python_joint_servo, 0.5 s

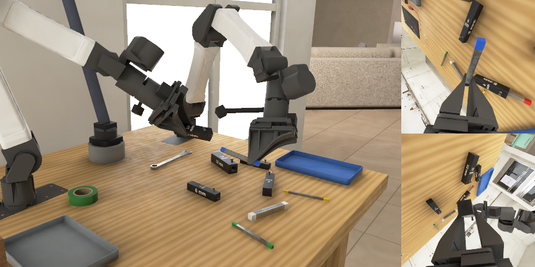R joints 60 -16 135 8 107 60, 261 18 126, 64 51 -57, -9 79 60, 23. L joints 21 23 97 32 62 39, 427 44 74, 21 -59 -78, -10 78 -62, 9. Camera 780 -692 380, -53 80 -29, 83 56 2
right.servo_j([1.046, -0.279, 2.357, 0.134, 1.874, 1.046])
right.gripper.move(0.023)
left.servo_j([0.372, 0.408, 1.686, 0.563, 1.076, 0.673])
left.gripper.move(0.009)

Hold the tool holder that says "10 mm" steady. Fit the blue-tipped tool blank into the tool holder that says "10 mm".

right.gripper.move(0.013)
left.servo_j([0.303, 0.334, 1.833, 0.412, 0.874, 0.953])
left.gripper.move(0.000)
